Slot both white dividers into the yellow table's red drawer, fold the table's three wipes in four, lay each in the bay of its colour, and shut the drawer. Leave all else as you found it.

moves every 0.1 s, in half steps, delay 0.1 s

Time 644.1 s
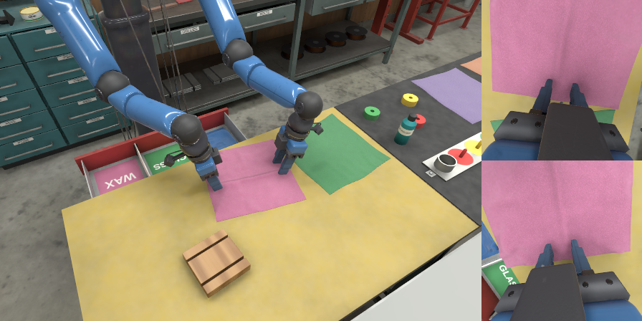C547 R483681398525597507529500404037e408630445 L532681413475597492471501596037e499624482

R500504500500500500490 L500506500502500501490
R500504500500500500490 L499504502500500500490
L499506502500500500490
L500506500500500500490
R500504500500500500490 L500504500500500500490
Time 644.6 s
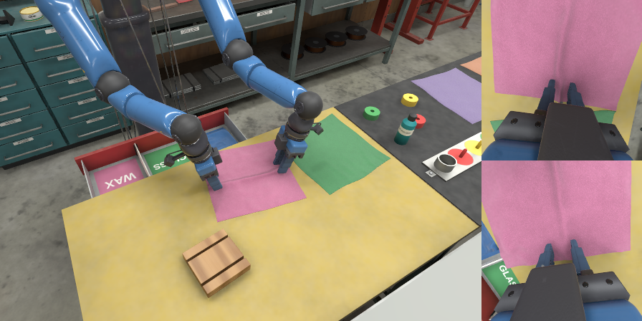C547 R483681398525596507529500404028e408630445 L532681413475597492471500596027e499624482

R500504500500500500490 L500504500500500500490
R500504500500500500490 L500506500502500501491
L499504502502498501493
R501504498501498503491
R501504498501498503491 L500506500500500500495
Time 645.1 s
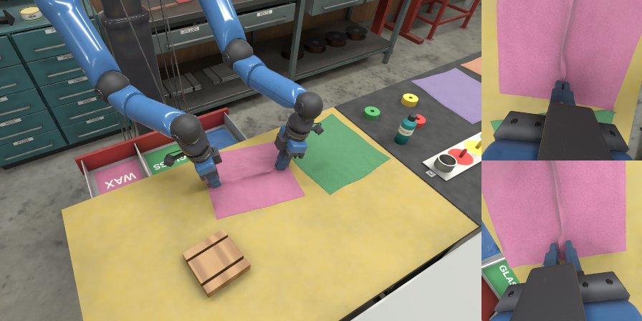C547 R483681398525596507529499404017e408630446 L532681413476597493471500596003e499624482

R500504500500500500495
hold
hold
hold
hold
R499460497489498495500 L498460499489498495500
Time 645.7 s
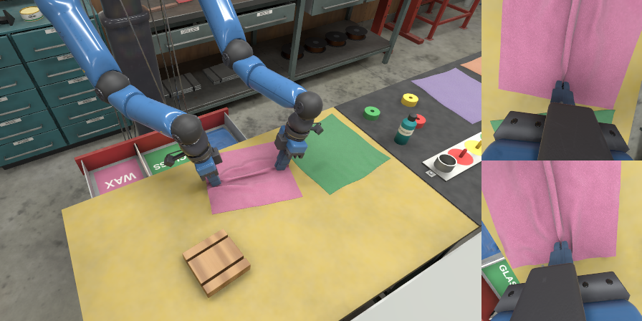C547 R483681398525597507529500404002e408630445 L532681413476597492471500596002e499624482

R497414492477496487500 L495416497476496489500
R494396480471492487500 L487398494471492487500
R490400469468488488500 L480400491468488488500
R488408464468484488500 L476406489468484488500
R484422468472484489500 L473420492472484489500
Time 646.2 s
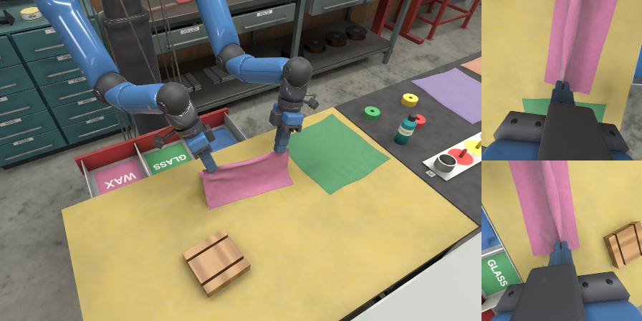C547 R482659393536593487535474410002e405633448 L529659411488594468465526590002e493631490

R473460487483486494500 L463458509482486496500
R461498508496488500500 L451498530495490502500
R454526527502490505500 L445524543502492505500
R452540537506492507500 L445538547506492507500
R458552544512496508500 L453552553513494510500
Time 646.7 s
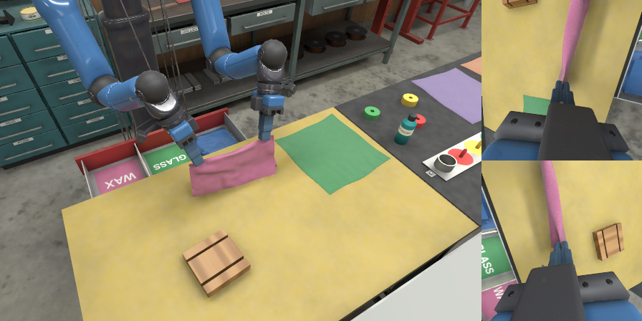C547 R472655394539591484545466417002e398637451 L517655417493591459456534583002e484638500

R463560551519500511500 L461560555519498511500
R469566554521500512500 L466564555521500512500
R471566553521500512500 L470566555521500512500
R472564551523500513500 L472564551523500513500
R475558546521500512500 L475558544521500512500
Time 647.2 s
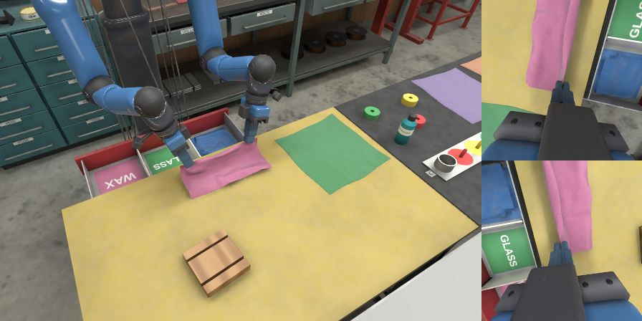C547 R463672408530596500548485413002e390641459 L507672432484596475452514586002e476643510

R486534526512500508500 L486534526513500506500
R495510506 L496510509
R500500500502500501500
R500500500 L500500500
R500500500500500500526 L500500500500500500526
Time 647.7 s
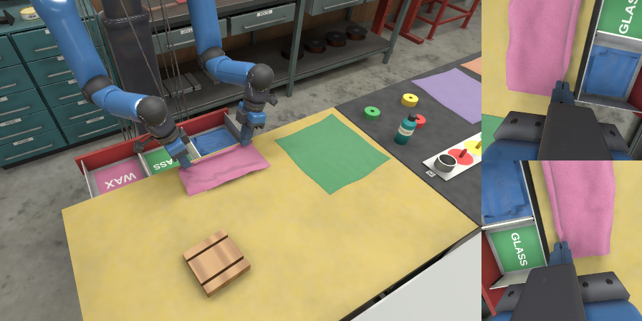C547 R460678412525596508548495413002e389642460 L504678437480597483451505587002e475644512

hold
hold
hold
hold
hold
hold
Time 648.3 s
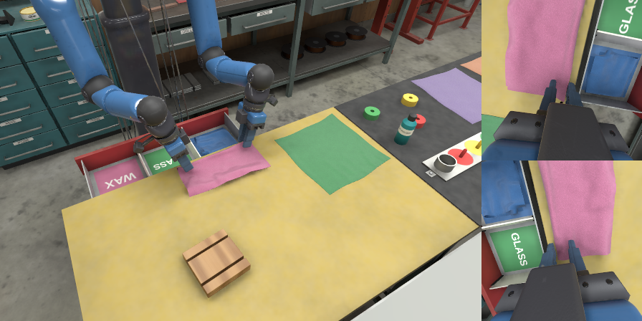C547 R460678412525596508548495413028e389642460 L504678437480597483451505587028e475644512

hold
hold
hold
R500498500
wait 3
R490466493491506496520 L515466505493500497510
R485436489486514491500 L532438506485500493500
R503444493492532494500 L539444496485500493500
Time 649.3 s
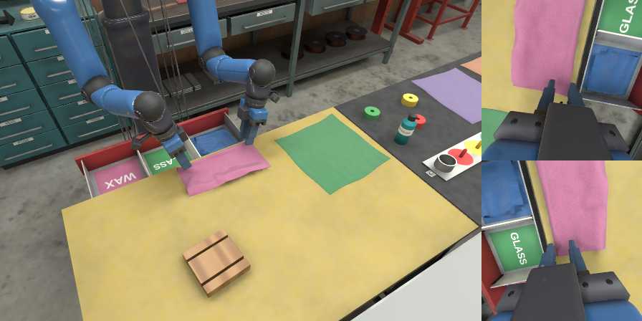C547 R459673411527596503545490411028e388642461 L507673437482596479451510587029e475644513

R528464497501548498500 L539464483
R540478499505556498500 L540478475
R540488499505556498500 L540488470502498501500
R538494500504556500500 L539494472504498502500
R537498502506556501500 L538496476505498503500
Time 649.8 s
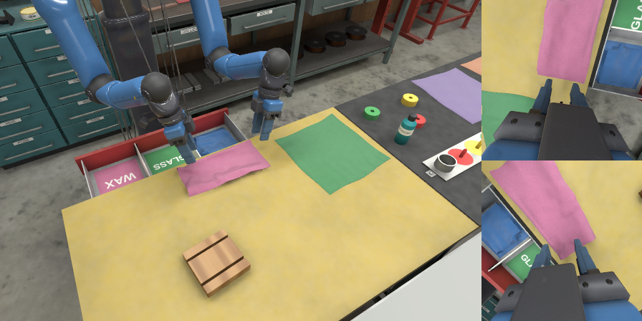C547 R467665411528596491500490400048e391641461 L517666432484596475451514586038e481641506

R537498502507556499500 L535498477505498503500
R537498502505556498500 L536498475504498502500
R537500502505556498500 L539500474504498502500
R535500501505556498500 L539500474504498502500
R536500499505556498500 L539500472507498503500
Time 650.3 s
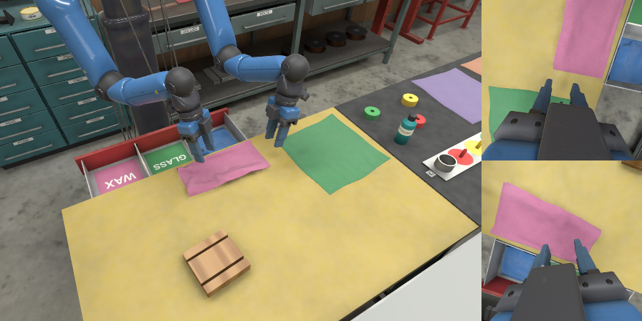C547 R477665411521596483448496415048e400638460 L528666425481596480449508586038e490636497

R539504502505556498500 L542498471511498505500
R548516505505556498500 L551498466511498505500
R553526505504552500500 L554500463
R534518503503532499500 L535500477502500501500
R511504501 L512500492
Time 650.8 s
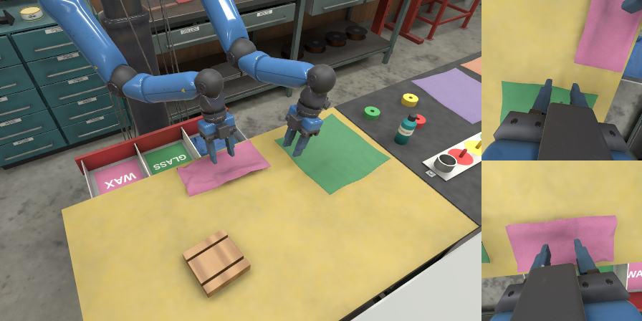C547 R489669412511597479413499450048e411633458 L541666416478597487448500585038e502624485

hold
hold
L497498501
hold
R497518501
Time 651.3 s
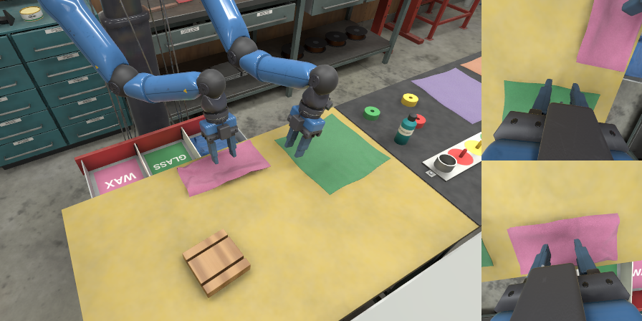C547 R489669412512597479413500451048e412632458 L541666416478597487448500585038e503623484

R490548502500498500500
R488558503500496500500
R492548503
R497530501
hold
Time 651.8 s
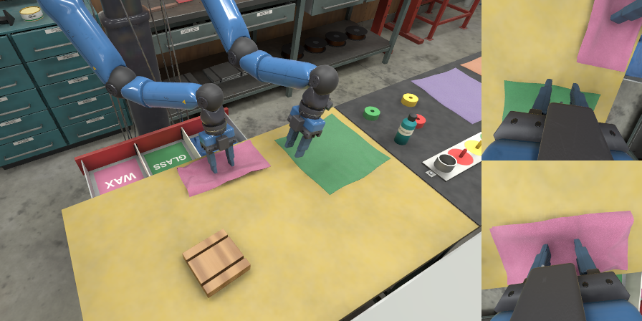C547 R487681412512597479413500450048e409634459 L541666416478597487448500585038e503623484

hold
R500502500500500500490
R500502500500500500490
R499502502500500500490
R499502502500500500490
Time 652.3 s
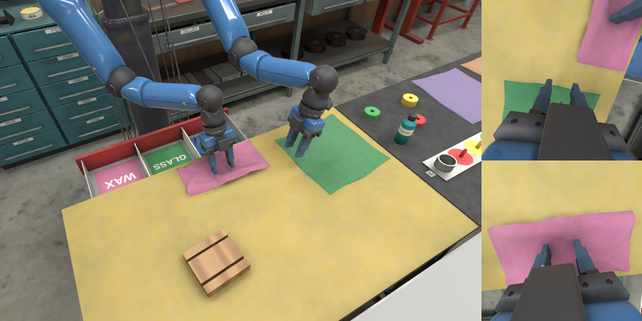C547 R488681412512597479413500450040e409634459 L541666416478597487448500585038e503623484

R500502500502500501490
R500502500502500501490
R500502500500500500490
R500502500500500500490
R499502502500500500490
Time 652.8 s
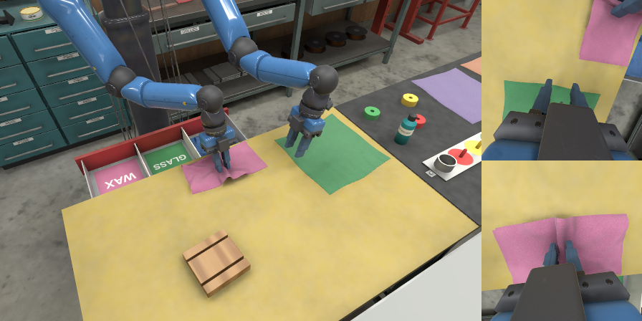C547 R488681412512597479413500450017e409634459 L541666416478597487448500585038e503623484

R499502502500500500491
R500502500500500500495
R500502500500500500495
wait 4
R499502502500500500540
R499502502500500500540
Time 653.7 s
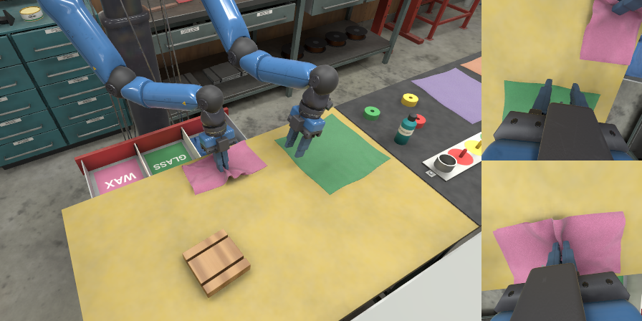C547 R488681412512597479413500450008e409634459 L541666416478597487448500585038e503623484

R500502500500500500540
R500502500500500500531
hold
hold
R498496499
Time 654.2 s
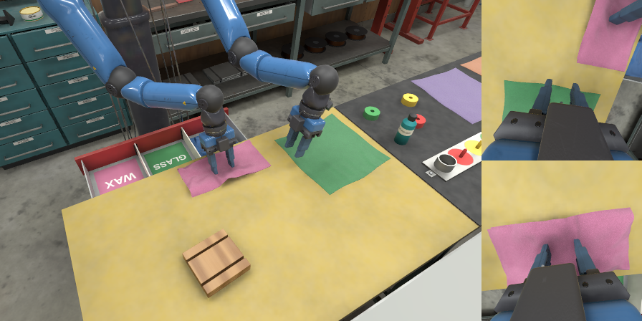C547 R488681412512597479413500450047e409634459 L541666416478597487448500585038e503623484

R498486499
R496484498
R495492497
R493506497
R496514498
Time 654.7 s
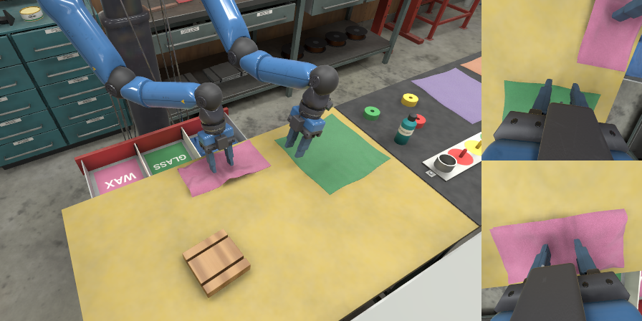C547 R487679411512597479413500450048e409634459 L541666416478597487448500585038e503623484

R497514501
hold
R500502500
R500502500500500500490
R500502500500500500490
R500502500500500500490
